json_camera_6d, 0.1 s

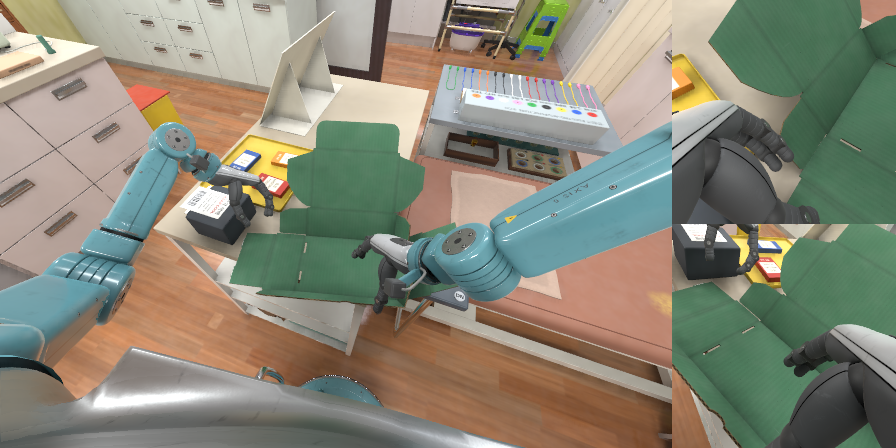R 60 103 471, -32 70 64, -23 -71 66, 96, tips 15 -13 123, 21 106 124, 4 106 125. L -189 -20 597, 27 91 30, -61 41 -68, 48, tips 15 -14 124, 21 -77 125, 4 -78 125. Base. Head 12 54. Camera 550, 0 -59 -81
{"right": {"position": [0.060, 0.103, 0.471], "rotation": [-0.919, -0.063, -0.389, -0.231, -0.713, 0.662], "gripper": 0.096, "thumb": [0.015, -0.013, 0.123], "index": [0.021, 0.106, 0.124], "middle": [0.004, 0.106, 0.125]}, "left": {"position": [-0.189, -0.020, 0.597], "rotation": [0.746, 0.000, -0.666, -0.609, 0.407, -0.681], "gripper": 0.048, "thumb": [0.015, -0.014, 0.124], "index": [0.021, -0.077, 0.125], "middle": [0.004, -0.078, 0.125]}, "base": [0.000, 0.000, 0.000], "head": [0.208, 0.944]}

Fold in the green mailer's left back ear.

{"right": {"position": [0.048, 0.116, 0.473], "rotation": [-0.956, -0.057, -0.287, -0.167, -0.699, 0.696], "gripper": 0.096, "thumb": [0.015, -0.012, 0.123], "index": [0.021, 0.106, 0.124], "middle": [0.004, 0.106, 0.125]}, "left": {"position": [-0.189, -0.019, 0.610], "rotation": [0.748, -0.001, -0.664, -0.605, 0.412, -0.681], "gripper": 0.051, "thumb": [0.015, -0.014, 0.124], "index": [0.021, -0.080, 0.125], "middle": [0.004, -0.080, 0.125]}, "base": [0.000, 0.000, 0.000], "head": [0.208, 0.944]}
